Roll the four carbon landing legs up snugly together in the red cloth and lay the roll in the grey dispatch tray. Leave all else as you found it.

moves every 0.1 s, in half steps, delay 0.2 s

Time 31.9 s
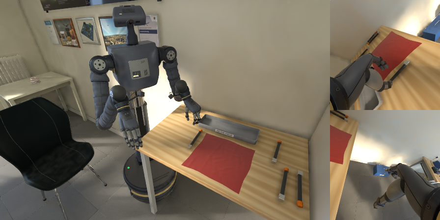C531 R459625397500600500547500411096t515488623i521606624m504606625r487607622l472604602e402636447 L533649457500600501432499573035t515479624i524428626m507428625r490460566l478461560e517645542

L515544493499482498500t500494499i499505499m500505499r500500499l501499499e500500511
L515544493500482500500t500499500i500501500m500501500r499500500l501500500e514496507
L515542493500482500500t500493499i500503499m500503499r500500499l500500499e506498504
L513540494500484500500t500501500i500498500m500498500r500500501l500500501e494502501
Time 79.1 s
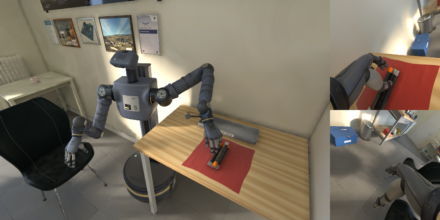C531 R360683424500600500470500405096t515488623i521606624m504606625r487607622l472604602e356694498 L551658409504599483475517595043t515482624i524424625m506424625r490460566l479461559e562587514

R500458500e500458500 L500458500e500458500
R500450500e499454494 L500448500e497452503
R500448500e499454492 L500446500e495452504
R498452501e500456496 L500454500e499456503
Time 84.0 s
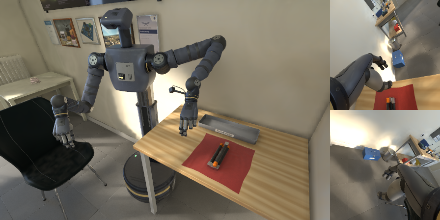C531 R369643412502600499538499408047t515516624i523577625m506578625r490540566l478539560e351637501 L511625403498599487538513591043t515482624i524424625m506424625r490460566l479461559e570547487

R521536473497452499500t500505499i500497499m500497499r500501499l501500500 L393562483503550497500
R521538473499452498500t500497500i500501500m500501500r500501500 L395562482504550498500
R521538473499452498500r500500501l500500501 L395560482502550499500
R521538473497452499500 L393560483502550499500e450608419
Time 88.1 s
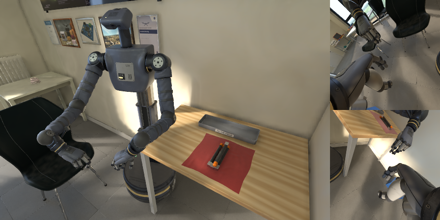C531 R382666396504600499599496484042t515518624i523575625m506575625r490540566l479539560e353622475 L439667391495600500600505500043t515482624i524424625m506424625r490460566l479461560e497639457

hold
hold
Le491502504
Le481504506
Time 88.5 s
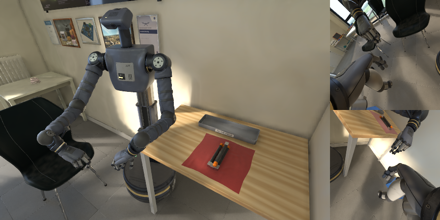C531 R382666396504600499599496484042t515518624i523575625m506575625r490540566l479539560e353622475 L440667391495600500600505500043t515482624i524424625m506424625r490460566l479461560e497639457

L501500502
Le490504502
hold
hold
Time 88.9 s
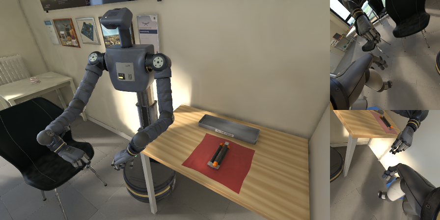C531 R382666396504600499599496484042t515518624i523575625m506575625r490540566l479539560e353622475 L440667391496600500600504500043t515482624i524424625m506424625r490460566l479461560e494640458

L500500500
B500500501
B500500506
B500500515
B500500526
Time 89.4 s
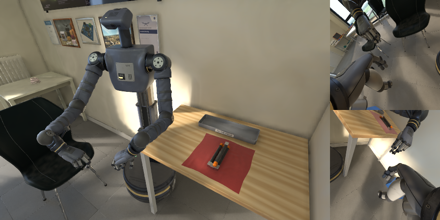C531 R383666396504600499599496484042t515518624i523575625m506575625r490540566l479539560e354622474 L440667391496600500600504501043t515482624i524424625m506424625r490460566l479461560e494640458

R504500500 B500500536
L504500500 B500500545
B500500553
R502498499 B500500560
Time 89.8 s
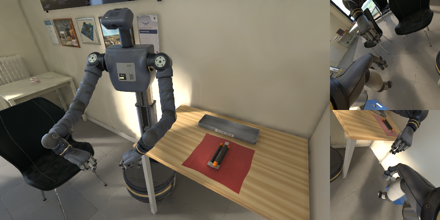C531 R397666391504600499600496494042t515518624i523575625m506575625r490540566l479539560e360622466 L454667391496600500599504511043t515482624i524424625m506424625r490460566l479461560e501640463

B500500566
B500500571
R503500501 L503500501 B500500576
B500500579
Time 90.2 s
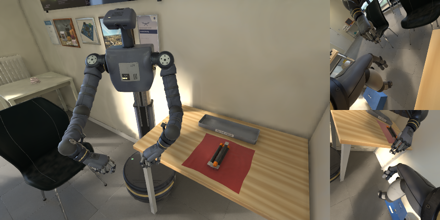C531 R424666385504600500599496514042t515518624i523575625m506575625r490540566l479539560e374622451 L481667397496600499595504530043t515482624i524424625m506424625r490460566l479461560e513640476

B500500581
B500500582
B500500581
B500500579
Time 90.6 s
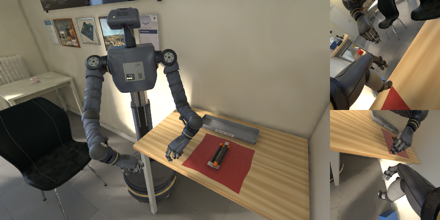C531 R460666385504600501593496537042t515518624i523575625m506575625r490540566l479539560e395622437 L512667410496600498585505552043t515482624i524424625m506424625r490460566l479461560e523640495

B500500576
B500500572
B500500567
B500500561
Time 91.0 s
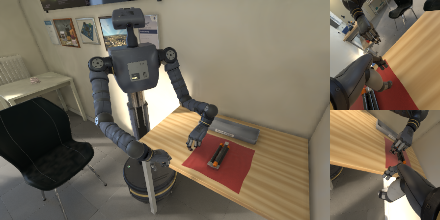C531 R493666393503600502582496557042t515518624i523575625m506575625r490540566l479539560e417622429 L537667429497600497571505570043t515482624i524424625m506424625r490460566l479461560e529640515

R497500499 L497500499 B500500553
B500500545
B500500536
R497500499 B500500527
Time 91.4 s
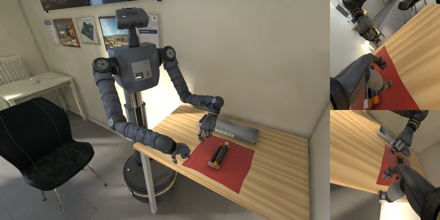C531 R514666403503600503571496570042t515518624i523575625m506575625r490540566l479539560e434622426 L552667447497600496559505581043t515482624i524424625m506424625r490460566l479461560e530640529

L499498498 B500500517
R497500497 L497498497
hold
hold
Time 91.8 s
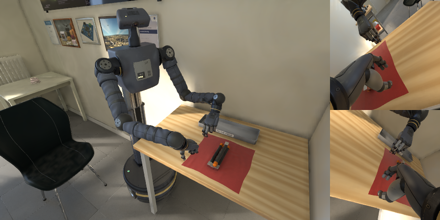C531 R521666407503600503567496574042t515518624i523575625m506575625r490540566l479539560e439622426 L557667453497600496554505584043t515482624i524424625m506424625r490460566l479461560e530640534

L500500500
hold
hold
hold
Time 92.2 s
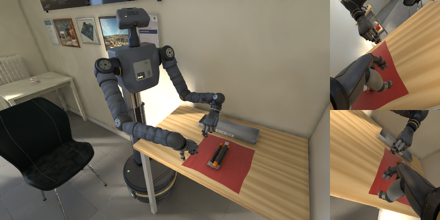C531 R521666407503600503567496574042t515518624i523575625m506575625r490540566l479539560e439622426 L556667452497600496554505584043t515482624i524424625m506424625r490460566l479461560e530640534

hold
R509522511 L503520512500490500500e504504529
R518542520500498500500 L506542524500482500500e500510548
R518550520 L507550525500482500500
R513542514500498500500 L505544515500488500500
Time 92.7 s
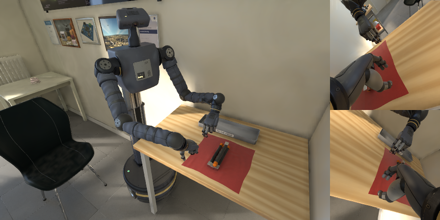C531 R522670408503600503567496574042t515518624i523575625m506575625r490540566l479539560e441622428 L557670454498600496550504586043t515482624i524424625m506424625r490460566l479461560e530641539

R504532505 L502532505
R500520500 L499520498
R499512498 L499512498
hold
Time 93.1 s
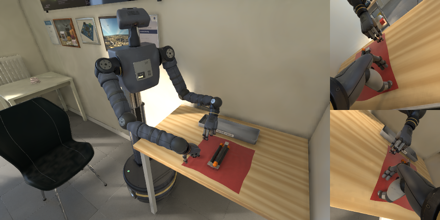C531 R524678411503600503566496575042t515518624i523575625m506575625r490540566l479539560e443623429 L558678457498600496544504590043t515482624i524424625m506424625r490460566l479461560e528642542

Lt500499500
R500506500 L500508500
Rt500500501
hold
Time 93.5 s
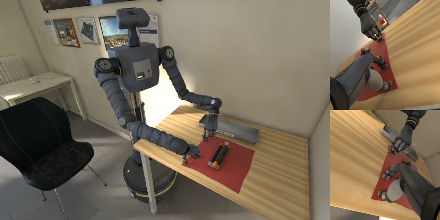C531 R524678411503600503566496575043t515518624i523575625m506575625r490540566l479539560e444622429 L558678457498600496544504590043t515482624i524424625m506424625r490460566l479461560e528642542

R500504500 L500504500
R500494500 L500490500t501499500
R502478499 L504470498
R507458497502502499500 L517450494
R516446497500506500500 L533444490500504500500
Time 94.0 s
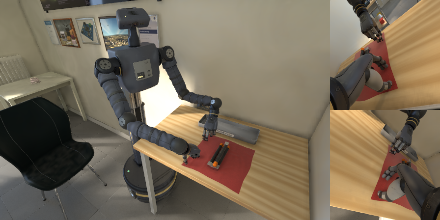C531 R524677411502600503566496575043t515518625i523575625m506575625r490540566l479539560e443623429 L558677457498600497544504590043t515482624i524424625m506424625r490460566l479461560e529642542

R538454496500516500500 L558458483500508500500
R557470494500524500500 L574478475500510500500
R554484493500524500500 L569488478500508500500
R540492495500518500500 L550492484500506500500
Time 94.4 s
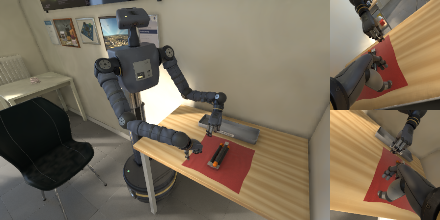C531 R530668410503600503572496569043t515518625i523575625m506575625r490540566l479539560e447619429 L567667454498600496547504588043t515482624i524424625m506424625r490460566l479461560e539636535

R519494498 L523496492
R503496501 L504496498
hold
hold
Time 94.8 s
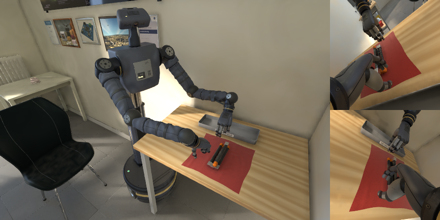C531 R537666409503600503579496561043t515518625i523575625m506575625r490540566l479539560e451617429 L576666451498600497550504586043t515482624i524424625m506424625r490460566l479461560e543631531

hold
hold
R500500500
R500500500
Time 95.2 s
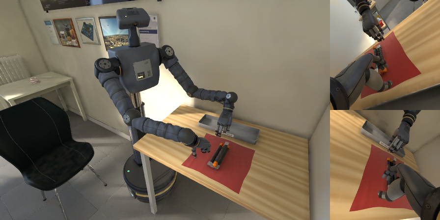C531 R537666409503600503579496561043t515518625i523575625m506575625r490540566l479539560e450617429 L576666451498600497550504586043t515482624i524424625m506424625r490460566l479461560e543632531

hold
hold
B496500496
B483500486
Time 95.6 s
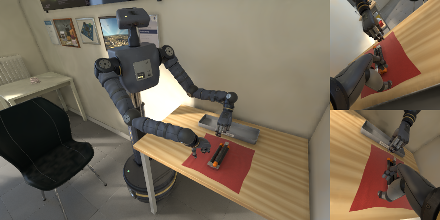C531 R537666409503600503579496561043t515518625i523575625m506575625r490540566l479539560e451617429 L576666451498600497550504586043t515482624i524424625m506424625r490460566l479461560e543632531

B468501473
L491494504 B456501463
R486490508 B453502461
B458501465
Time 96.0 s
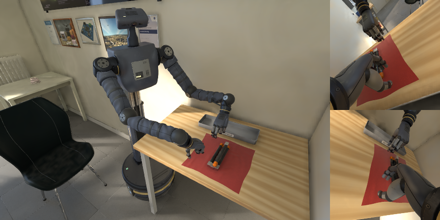C531 R522667411503600503583496555043t515518625i523575625m506575625r490540566l479539560e436617438 L564667450497600497556504583043t515482624i524424625m506424625r490460566l479461560e536632534

B471501476
R513508494 B488500490
L515512489 B499500494
B502500487
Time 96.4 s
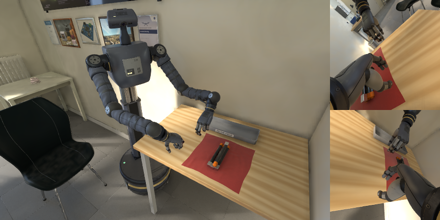C531 R503665418504600501587496549043t515518625i523575625m506575625r490540566l479539560e421617449 L547665453498600496562504578043t515482624i524424625m506424625r490460566l479461560e528632536

B501500474
L489492505 B500500463
R492496501 L490494502 B500500454
R497502497500502500500 L497500497500502500500 B500500446
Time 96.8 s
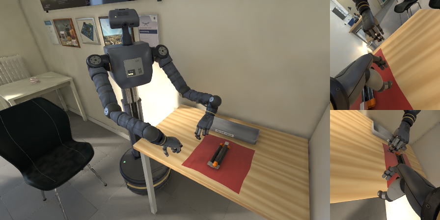C531 R495666412504600502590496543043t515518625i523575625m506575625r490540566l479539560e415617449 L542666444497600497567504574043t515482624i524424625m506424625r490460566l479461560e527631529

L502504495 B500500439
B500500433
B500500428
B500500423
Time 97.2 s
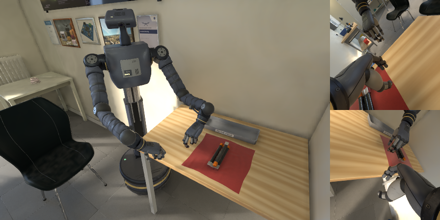C531 R470666401504600501597496525043t515518625i523575625m506575625r490540566l479539560e397618453 L521666425496600498580504560043t515482624i524424625m506424625r490460566l479461560e522631512

B500500421
L499500498 B500500419
R500500500 B500500419
B500500420
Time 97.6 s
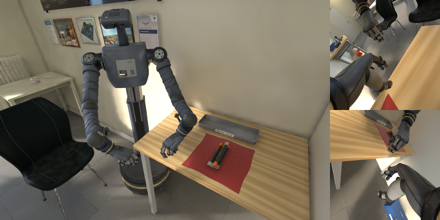C531 R434666396504600500600496502043t515518625i523575625m506575625r490540566l479539560e376617463 L489666406496600499592504540043t515482624i524424625m506424625r490460566l479461560e510631490

B500500423
B500500427
B500500433
L503500501 B500500440
